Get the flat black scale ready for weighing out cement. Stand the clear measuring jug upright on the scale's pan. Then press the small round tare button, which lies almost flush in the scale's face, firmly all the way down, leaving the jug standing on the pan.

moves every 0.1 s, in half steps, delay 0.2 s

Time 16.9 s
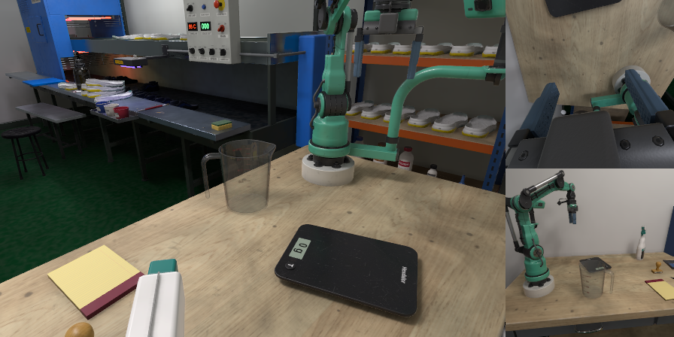C523 R556521396500600500411500545076

hold
R492504504500502500500
R478508507500508500500
R453514511500516500500
R429522518500522500500
R415528523500526500500
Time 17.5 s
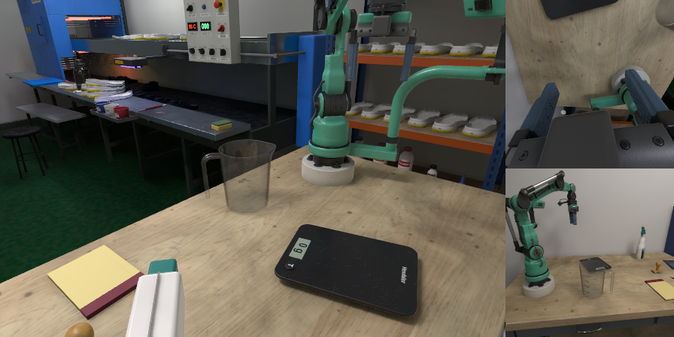C523 R550523398500600500414500550076

R406530525500530500500
R404532525500530500500
R404532525500530500500
R402532527502530502500
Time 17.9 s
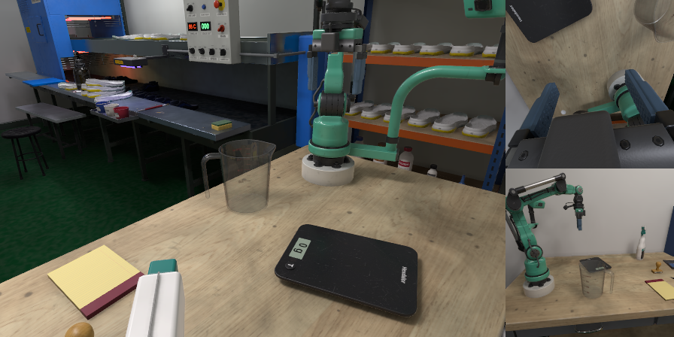C523 R531529403501600500426501567076

R404530527502530502500
R404530525500530500500
R404530525500530500500
R402532525500532502500
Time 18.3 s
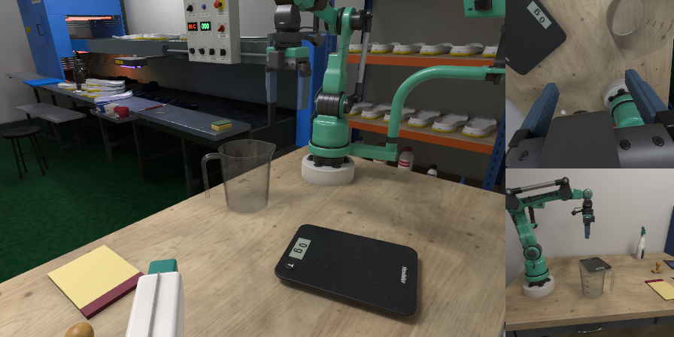C523 R510536409501600500443501582076

R404532525500530502500
R402534525500530502500
R406534525502530500500
R413540523502528500500
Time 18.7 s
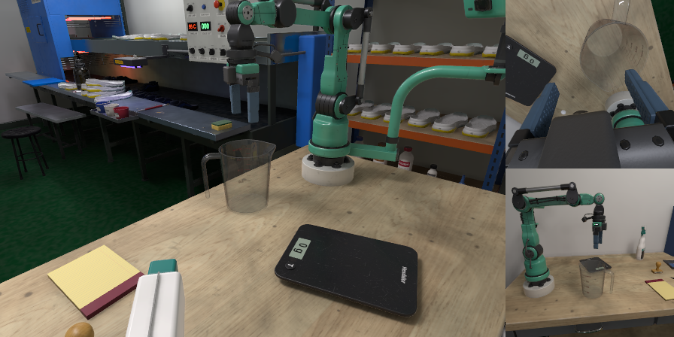C523 R489543415500600499463501593076

R419550519500524502500
R441548513500516502500
R467540508
R488526503
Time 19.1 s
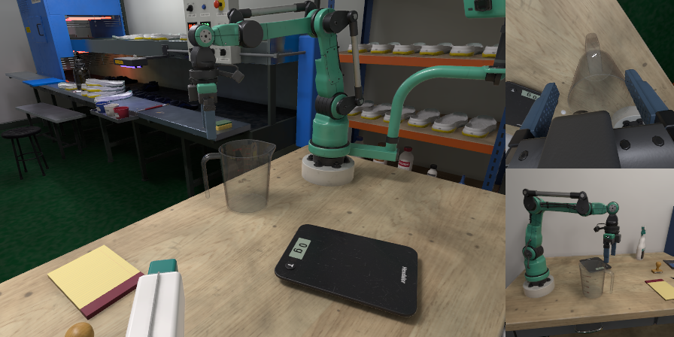C523 R473553419500600500480500598076

hold
R500502500
hold
hold
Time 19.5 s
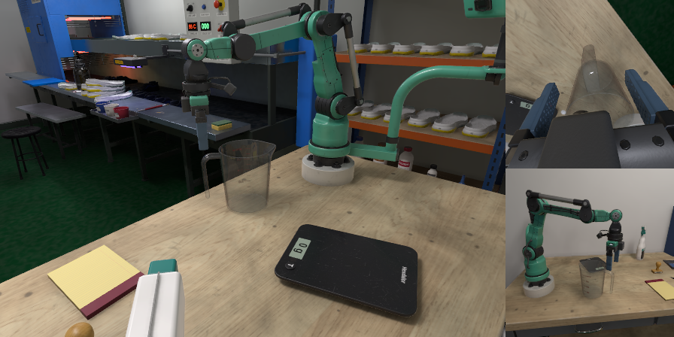C523 R471556420500600500481500598076

R500510500
R500528500
R500552500
R500574500
R500572500
R500554500
